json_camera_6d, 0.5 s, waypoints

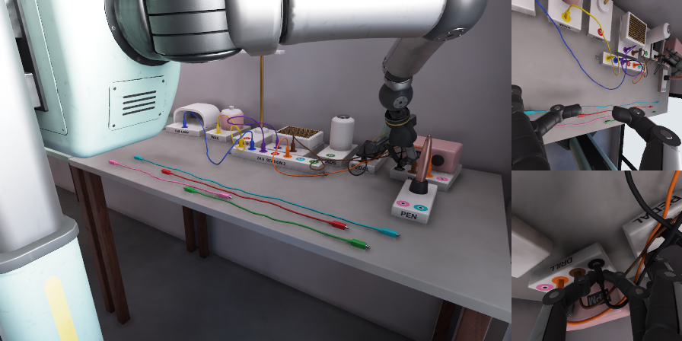R 421 -29 944, 35 67 66, -47 -48 74, 4, tips 0 -7 143, 23 78 145, 0 14 147, -23 84 143. L -276 -264 1035, 56 76 34, 73 -26 -63, 40, tips 0 30 129, 23 -103 129, 0 -28 131, -23 -102 130. Base. Camera 1180, -1 -92 -39
{"right": {"position": [0.421, -0.029, 0.944], "rotation": [-0.810, 0.569, -0.142, -0.469, -0.482, 0.740], "gripper": 0.004, "thumb": [0.000, -0.007, 0.143], "index": [0.023, 0.078, 0.145], "middle": [0.000, 0.014, 0.147], "ring": [-0.023, 0.084, 0.143]}, "left": {"position": [-0.276, -0.264, 1.035], "rotation": [0.389, -0.598, 0.700, 0.731, -0.262, -0.630], "gripper": 0.040, "thumb": [0.000, 0.030, 0.129], "index": [0.023, -0.103, 0.129], "middle": [0.000, -0.028, 0.131], "ring": [-0.023, -0.102, 0.130]}, "base": [0.000, 0.000, 0.000]}

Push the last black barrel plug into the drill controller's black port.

{"right": {"position": [0.422, -0.016, 0.948], "rotation": [-0.812, 0.564, -0.152, -0.470, -0.476, 0.743], "gripper": 0.000, "thumb": [0.000, 0.029, 0.115], "index": [0.023, 0.078, 0.145], "middle": [0.000, -0.042, 0.096], "ring": [-0.023, 0.084, 0.143]}, "left": {"position": [-0.275, -0.264, 1.035], "rotation": [0.389, -0.598, 0.701, 0.732, -0.262, -0.630], "gripper": 0.041, "thumb": [0.000, 0.030, 0.130], "index": [0.023, -0.102, 0.129], "middle": [0.000, -0.028, 0.131], "ring": [-0.023, -0.103, 0.129]}, "base": [0.000, 0.000, 0.000]}
